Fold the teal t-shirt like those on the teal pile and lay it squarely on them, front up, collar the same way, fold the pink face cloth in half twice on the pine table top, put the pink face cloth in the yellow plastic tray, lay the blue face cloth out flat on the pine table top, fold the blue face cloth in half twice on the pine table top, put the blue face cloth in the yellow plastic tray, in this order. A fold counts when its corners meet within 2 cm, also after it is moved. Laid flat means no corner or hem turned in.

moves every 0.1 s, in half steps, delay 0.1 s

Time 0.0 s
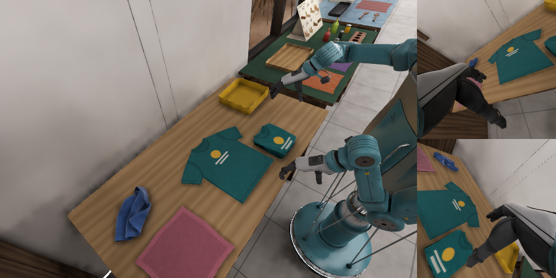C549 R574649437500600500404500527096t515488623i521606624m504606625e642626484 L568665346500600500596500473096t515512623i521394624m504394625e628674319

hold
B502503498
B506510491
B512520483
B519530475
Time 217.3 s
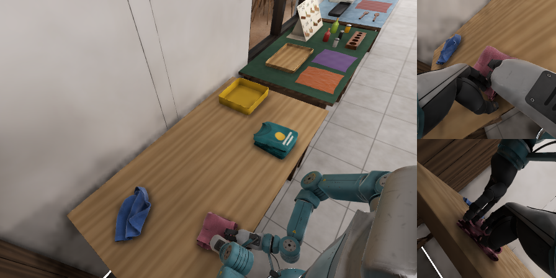C549 R507722315442576529426436520016t515531624i521563625m504562626e596699357 L501721304521598499579482442040t515481624i521427625m504427625e482679223

R513488497496500495500t500491500 Li499500500m500499500
R512486503495500491500e498490514 L500498500
R512484509494500489500i500501500 L499494498501502502500
R513482513492500486500 L499490498502502503500
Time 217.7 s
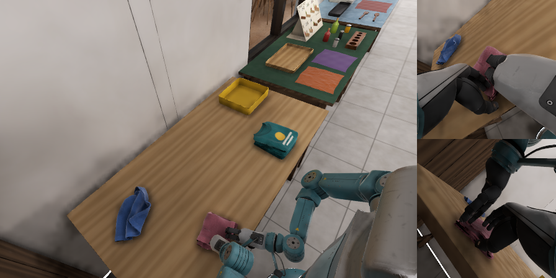C549 R510720315446580526423440522037t515521625i521573625m504573626e596699358 L502721304521598499579482442040t515481624i521426625m504426625e482679223

R513482517492500483500 L497486500502504503500
R515482519493500480500 L497484500504504505500
R515482519491500479500 L499482498502504506500e492486499
R513482517490500480500 L499482498502506506500
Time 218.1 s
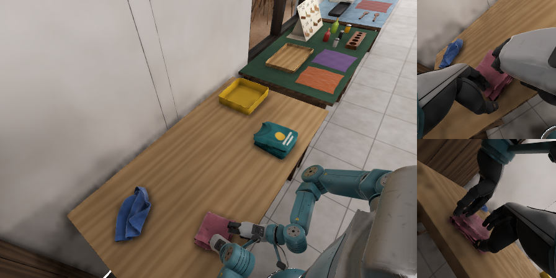C549 R514716318456587521416452525037t515521624i521573625m504573626e596696362 L501718304518598501578486439040t515481624i521427625m504426625e482678222

R511484517489500483500 L497482500505508506500i501499500
R508486517491500485500 L498484497506508508500
R507486515490500487500 L496484495506508508500
R505486514491500489500 L495486491507510510500
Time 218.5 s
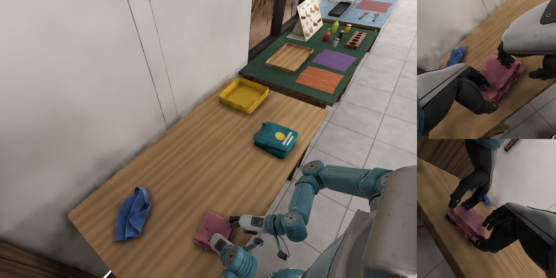C549 R516713321468594514411465528037t515521624i521573625m504573626e596693366 L500714303513599503575492435040t515481624i521426625m504426625e481675221

R504488515491502489500 L494486489510512513500
R501488514491502489500 L493486488509514515500
R500488513490502490500e493484513 L492486486511516517500
R500488513490502490500 L491486485511518517500
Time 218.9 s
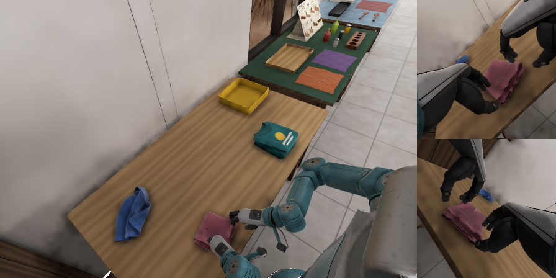C549 R517711324475597508408474531037t515521624i521573625m504573626e596690368 L498711301503600509569504428041t515481624i521426625m504426625e480674215

R499490511493502490500 L489486483511518517500
R498494507495502494500 L494492489507512512500
hold
hold
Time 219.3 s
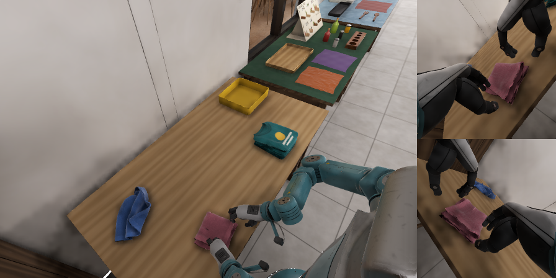C549 R517709326481598503408481533037t515521624i521573625m504573626e595688370 L497709299494599515560516421041t515481624i521426625m504426625e480671207

hold
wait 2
R494508502502494499500t500495500i500505500m500505500 L505508506499494498500t500505500i500495500m500494500
R487516503503486498500t500492500i500507500m500507500 L510514513500488497500t500506500i500494500
R484518505502484496500 L513518513502486499500
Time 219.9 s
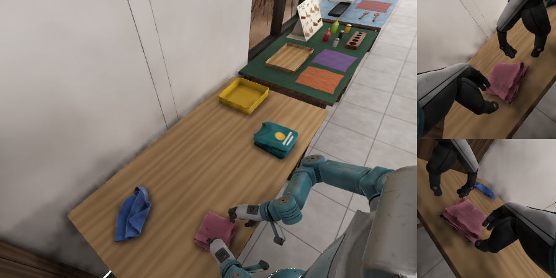C549 R517710326481598503407481532039t515520625i521574625m504574626e595688370 L497710299494599515561515422042t515482624i522425625m504425625e480672208

R486516505502484496500t500496500 L511518511500486500500
R488516504503486498500 L510518510499488498500
R487518503502488499500 L510516510499490498500
R488518501500490497500 L509518508500492500500
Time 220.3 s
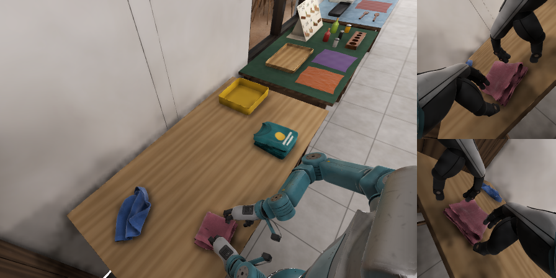C549 R514713327484599504404483520051t515513625i521580625m504580626e596686372 L499713302494599514569515429052t515486624i522420625m504420625e482678214

R493518500500492497500 L508518507500492500500
R496518501500494500500 L505518504500494500500e504508512
R497518500500496500500 L504516502
R498518501 L501516502
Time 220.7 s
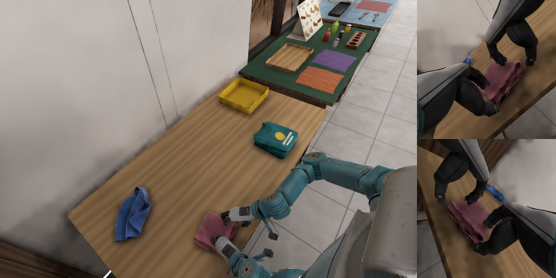C549 R512717327485599503402484514052t515513625i521580625m504580626e596686372 L501717303493599514573514433052t515487624i522420625m504420625e484681217

R500518500 L501518502
R500516500 L500518500
R500516500 L500516500
R500516500 L500516500
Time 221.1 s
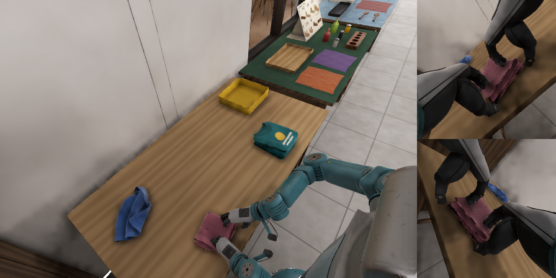C549 R512721327485599503402485513052t515513625i521580625m504580626e597687372 L501721304493599514573514433052t515487624i522420625m504420625e485682217

R500516500 L500516500
R500510500 L500510500
R500504500
hold
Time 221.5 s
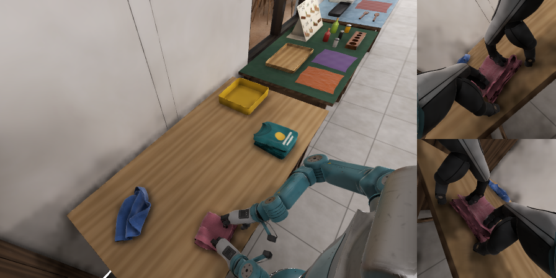C549 R512724327485599503402485513052t515513625i521580625m504580626e598688371 L501724304493599514573514433052t515487624i522420625m504420625e485683216

hold
R500500500500506500500 L497500502500506500500
R503500500498512501500 L494500505498512501500m500499500
R504500499498514501500e498504494 L491500505500514503500
R504500499497514500500 L492502506500514503500
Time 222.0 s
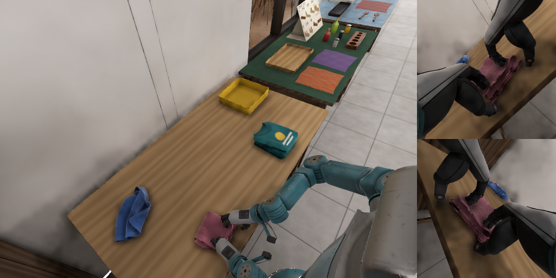C549 R512724327484599503403484517052t515513625i521580625m504580626e598689370 L500724304493599514570514430052t515487624i522420625m504420625e485682216

R503500498497512500500 L490502507498514501500
R504502499497514500500 L490500507498516501500
R504500499498514501500 L491500505500516503500
R504500499498512501500 L492500503500514503500
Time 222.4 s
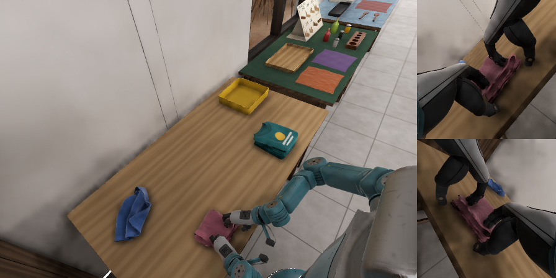C549 R513724327485599503405485528052t515513625i521580625m504581626e597691368 L499724306493599514561515423053t515487624i522420625m504420625e483679214

R502500499500508500500 L495500504
R500500500
Rm501500499
hold
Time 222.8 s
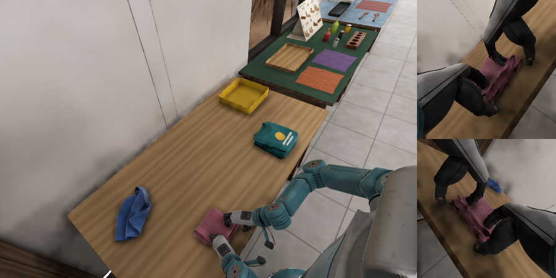C549 R513724327484599503407484533052t515513625i521580625m504581626e597692367 L498724306493599514556516419053t515487624i522420625m504420625e483678213

Lm501500501
hold
Rm499500501 B499500500
B497500500
B495500500
Rm500499500 Lm499500499 B495500500
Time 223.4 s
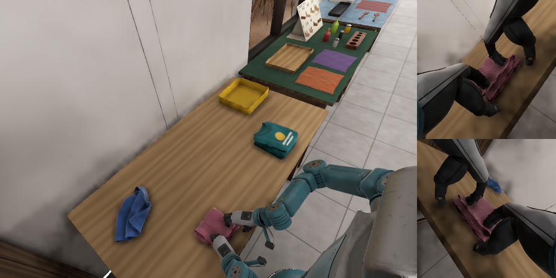C549 R514724326485599503407484533052t515513625i521580625m504581626e597692366 L498724306493599514556516419053t515487624i522420625m505419626e483678213

B494500500
B493500500
B492500500
B491500500
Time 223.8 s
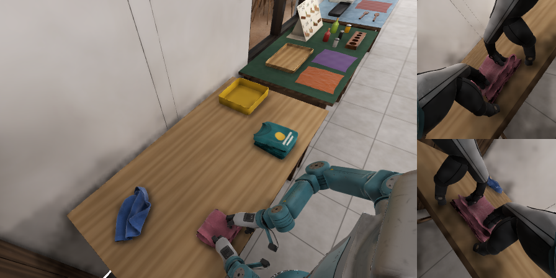C549 R516724325485599503407484533052t515513625i521580625m504581626e600692365 L501724304493599514556516419053t515487624i521420625m504419625e485678211

B490500500
B490500500
B490500500
Lm500501500 B490500500
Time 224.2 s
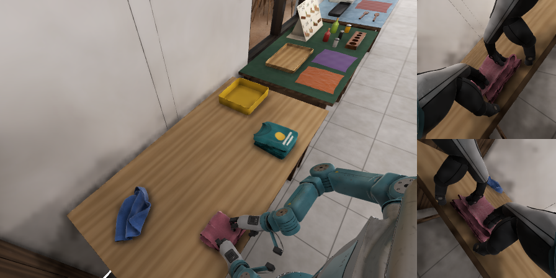C549 R520724322484599503407484533052t515513625i521580625m504581626e603692362 L504724301493599514556516419053t515487624i521420625m504419625e489678208

B490500500
B490500500
B490500500
B491500500
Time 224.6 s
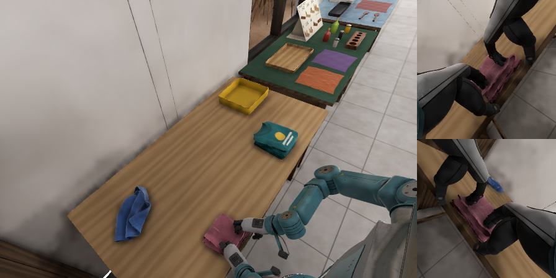C549 R523724319485599503407484533052t515513625i521580625m504581626e607692359 L508724298493599514556516419053t515487624i521420625m504420625e492678206

B491500500
B492500500
Lm501501501 B492500500
B493500500
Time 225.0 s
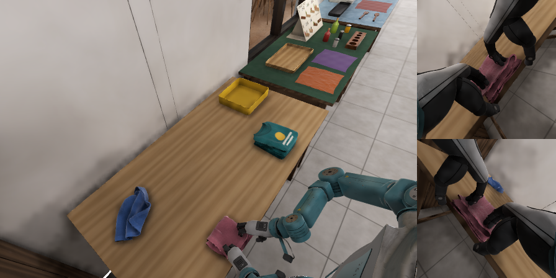C549 R526724317484599503407484533052t515513625i521580625m504581626e610692357 L511724296493599514556516419053t515487624i521420625m504420625e495678203

B494500500
B496500500
Lm500500499 B497500500
B498500500
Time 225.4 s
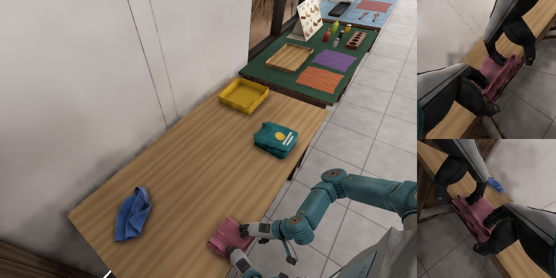C549 R528724315484599503407484533052t515513625i521580625m504581626e612692355 L513724295493599514556516419053t515487624i522420625m505420626e497678202

hold
Lm499500500
hold
hold
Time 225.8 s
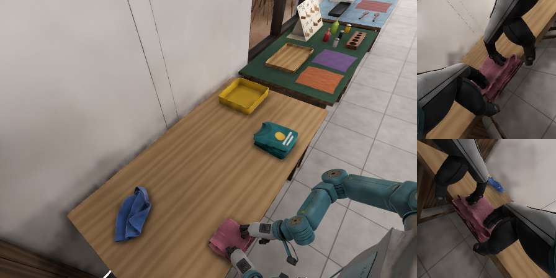C549 R529724315485599503407484533052t515513625i521580625m504581626e612692355 L513724294493599514556516419053t515487624i522420625m504420625e498678201

R502498499508500507500t500499500i500501500m500501500 L502500499506500511500t500501500i500499500m500499500
R503498498515500516500t500495500i500506500m500505500 L502498499512500519500t500505500i500495500m500494500
R502500496519502521500 L503498498515500523500
R502502496519502521500i500504500 L503500498515500523500m500496500
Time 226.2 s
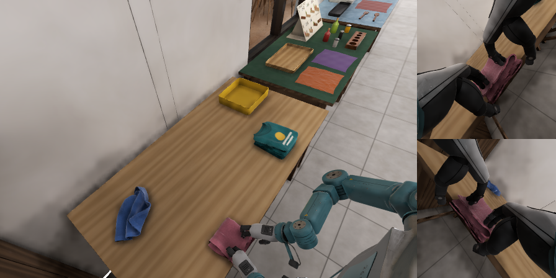C549 R529724315477597510409475532058t515511625i521583626m504583626e613693354 L513724294484597520555525420058t515489624i522417625m504417625e499680200

R500504497518500524500 L500504500518498524500
R500508500520500525500 L498508501521498527500
R498512504521502527500e518514491 L498512501521500527500e520524490
R495514504521502527500e514512489 L497514502521500527500e520522493
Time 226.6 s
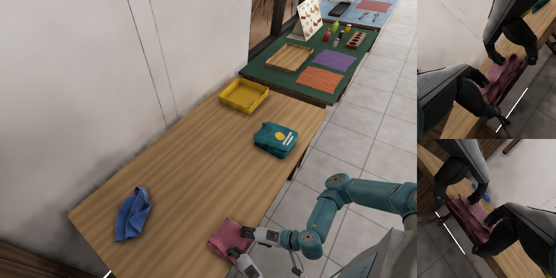C549 R528724315461589524415455528062t515508625i521585626m504585626e617697352 L512724295466589532549545425062t515492624i522415625m504414625e503685197

R495516504520500525500e513512490 L495516504520498525500e521522494
R496516501517500522500 L497516502517500522500
R498516501513500517500 L498514501513500517500
R498512501510500513500 L498512501510500513500
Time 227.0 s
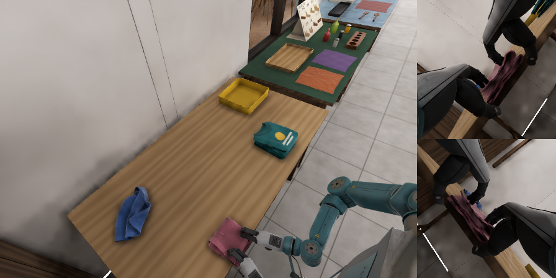C549 R527727316446576536425437521062t515508625i521585626m504585626e620699350 L511727296452576543539563433063t515492624i522415625m504414625e507690196

R500512500507500510500 L501512502507500510500
R500512500505500506500 L501512502505500506500
R500508500 L500508500502500503500
R500502500501500502500 L499502498501500502500
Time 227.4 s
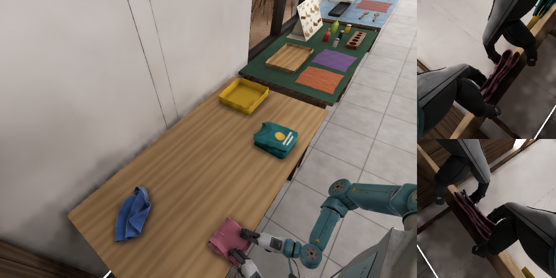C549 R526730317442571539429432518062t515508625i521585626m504585626e621701348 L511730296447571547535568436063t515492624i521415625m504414625e510692196

L500500500
hold
Rt500503500i500498500m500497500 Lt500497500i500503500m500503500
R503500498501500502500t500508500i500492500m500491500 L502500499502500503500t500491500i500509500m500508500
R504498495504500505500t500512500i500488500m500488500 L505498496504500505500t500488500i500512500m500512500
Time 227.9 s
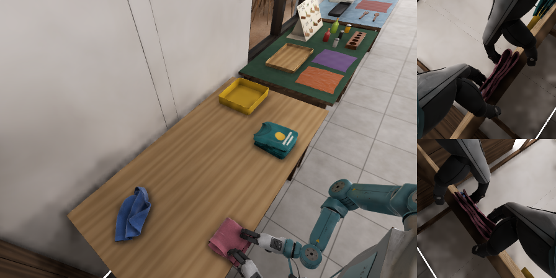C549 R526730317441571539429431517061t515509625i521585625m504585626e621701348 L511730296447571547535569436062t515491624i521415625m504415625e510692196

R505500494505500506500t500511500i500488500m500489500 L509498495505500506500t500489500i500512500m500512500
R507500492505500506500t500503500i500495500m500494500 L509500495505500506500t501495499i499504499m500502499
R507500492505500506500t500503500i500495500m500496500 L508500497505500506500t500501500i500502500m500502500
R506500495505502506500t500502499i500496499m500498499 L508500497504500505500t500501500
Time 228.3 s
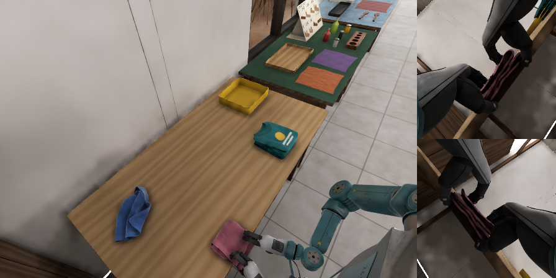C549 R527729315438567542432428515039t515520625i521575626m504573626e622702347 L512729295444567549532572439039t515479624i521426625m504426625e511693196

R506498495505502506500t501511498i500491498m500495498 L508500497504498505500t501490498i500509499m500505499
R505498494504500505500t502517496i499487497m500493498 L508498497505498506500t502479495i499515497m500508498
R505500494504500505500t501513497i499490498 L508498497505500506500t502476493i499517495m500510497
R505500494505500506500t500505499i500494499 L508500494505500506500t501486496i499512497
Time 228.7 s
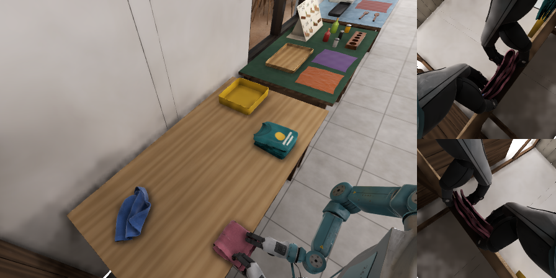C549 R528728314435562544436424513024t516529623i521568624m504568624e622703345 L513729295441562551529576441026t516471623i521432625m504429624e513695196

R507500492505500506500t499498501i500498500m500498500 L506500495505500506500t500498500i500505499m500504500
R506500495505500506500t499496502i500499501m500499501 L505500496505500506500t499504503i500503501m500501501
R503500498t500496502i500500501 L503500498t499506503i500501501
Rt500497501 Lt499505502
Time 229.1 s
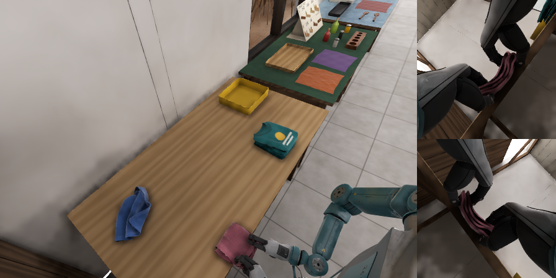C549 R530728313433558546439421510018t516532623i521565624m504565624e623704344 L515728294438558553525579444013t516463621i521437624m504435624e514696195

Ri500499500m500498500 Lm500502500
Lt500502501m500502501
Rt500499500 Lt500502501m500501501
Lt500502501i500500501
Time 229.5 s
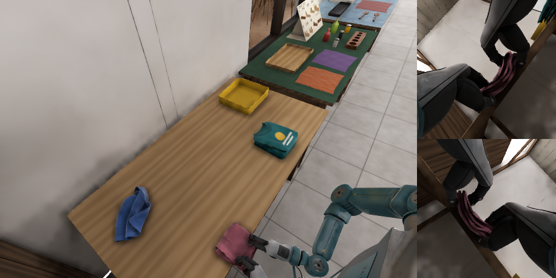C549 R530728313432557546440421510020t516529624i521564625m504564625e623704344 L515728294438557553525579444018t516469623i521437625m504436625e514696195

Lm500501500
Rt500499500
Lt500499500i500501500
R498498501498500497500t500504500i500498500m500498500 L498500501498500497500t500495499i500503499m500503499
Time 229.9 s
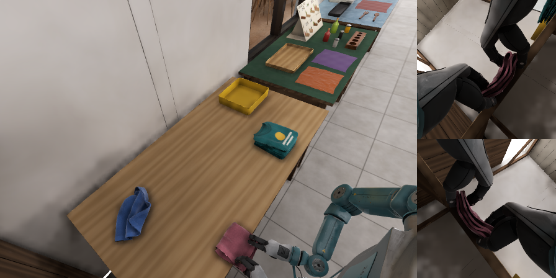C549 R530728313432557546440421510021t515528624i521564625m504564625e623704344 L515728294438557554525579444020t516471624i521437626m504436625e514696195

R498496501495500494500t500508498i500495499m500497499e493494508 L500498503495500494500t500491498i500506498m500504499
R497496502494500492500t501511498i500494499m500496499 L498496504494500492500t501489497i500507498m500505499
R497496502493500490500t501509498i500494498m500496499 L497496502493500490500
R498496501493500490500 L498494501493500490500i500506498e487488503
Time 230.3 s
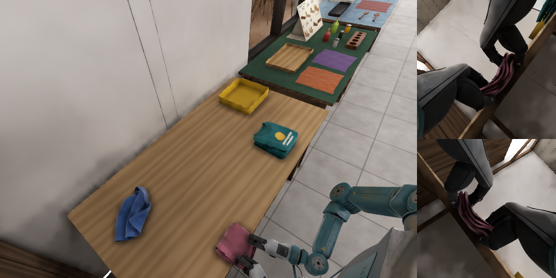C549 R529728313435562544436424513012t516534623i521561625m504562625e622703345 L515728294441562552529576442011t516465623i521440625m504439625e514696195

R498496501493500490500t500506498i500494498m500497499 L498496501493500490500t500493498m501503499
R498496501493500490500t500505499 L497496502493500490500i500506498
R498494501493500490500m500497499 L497496502493500490500
R498496501495500494500t500505499 L498496501494500495500
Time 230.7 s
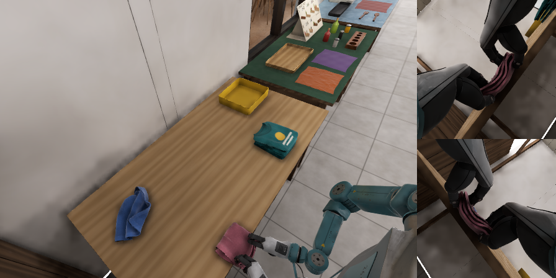C549 R529727313440569541431430517010t516535623i521560624m504561625e622702346 L515727295445569548534571438010t516464623i521440625m504439625e512693195

Rt500506498i500494499m501497499 Lm500504499
Rm501497499
Rm500496499
Ri499494498 Li500506498
Rt500507498
hold
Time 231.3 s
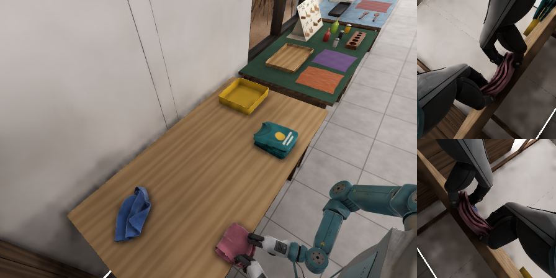C549 R529726313441570540430431518009t516535623i521559625m504559625e622702346 L515726295446570547535569436010t516464623i521440625m504440625e511693196

hold
R498492501499500498500 L498492501499500498500
R497482502498500497500 L497482502498500497500
R495474504498500497500 L495476504498500497500
R494472505498500497500 L494472505498500497500
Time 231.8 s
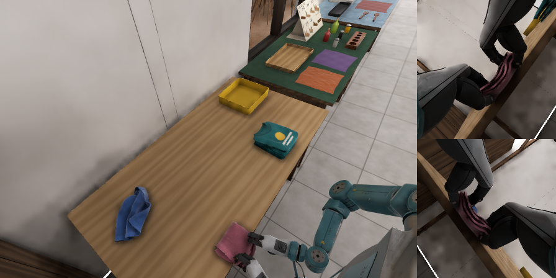C549 R529724313442572539429432519009t516535623i521559625m504559625e621701347 L514724295447572546536568436009t516464623i521440625m504440625e510692196

R494470505496500495500 L492470506498500497500t500493498
R493468508496500495500 L490466507496500495500
R490462510496500495500e482484516 L489462509495502494500
R485458514495500494500 L486458511495500494500
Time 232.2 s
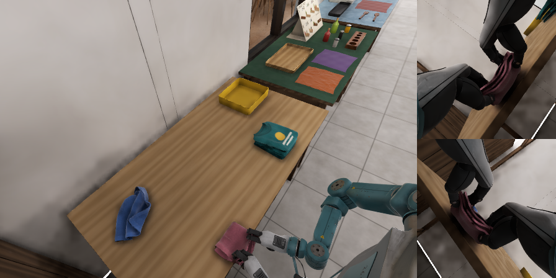C549 R527717314444574537427435520009t516535623i521559625m504559625e620700348 L513717296450575544538565434009t516464623i521441624m504440625e508690196

R481454517494500492500 L481456515495500494500e475476517
R479452519494500492500 L479452519494500492500e473472521
R477450520495498494500 L477450520494500492500e474472522
R477450520495498494500 L477450523495500494500e476472524
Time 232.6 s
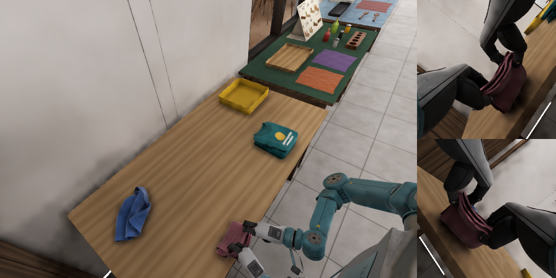C549 R523708318449579534423440523009t516535623i521559625m504559625e615696352 L509708299454579541541560431009t516464623i521441624m504440625e503685199

R477450523495500494500 L477450523495500494500
R476450524496500495500 L477452525496500495500
R475452527496500495500 L475452527496500495500
R476452528496500495500 L475452530
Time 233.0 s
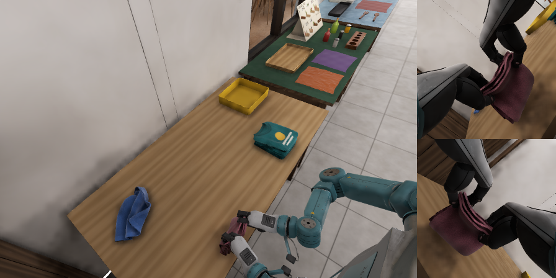C549 R518697323452582531420444524009t516535623i521559624m504559624e609690355 L504697304458582538544555429009t516465623i521441624m504440625e498679205

R478452530498500497500 L478452530498500497500
R480454530e482468519 L480454530
R482458529e485468519 L481458527e485470527
R484460528 L485460527
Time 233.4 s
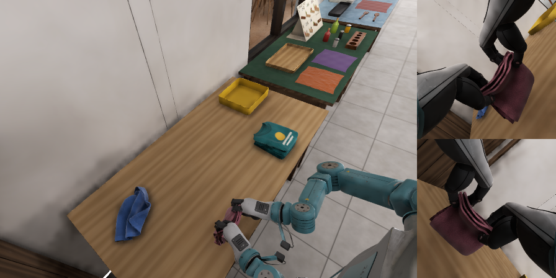C549 R514687329454584529419446525009t516535623i521559624m504559624e605684359 L500687311460584537545553428009t516465623i521441624m504440625e495674211

R487460525 L485460527
R490460526 L487460525
R488460527 L488462524i499506499
R490462526 L490462526
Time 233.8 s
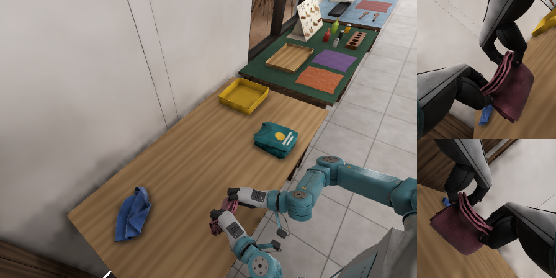C549 R511679335453584529419446525009t516535623i521559624m504559624e603679362 L496679316460584537545553428009t516465623i521441624m504440625e493669217

R492464526 L492464526t500492498
R494466528 L492464526i500506498m500504499
R495466526 L495464526t501491498
R496468524 L497470522i500506498
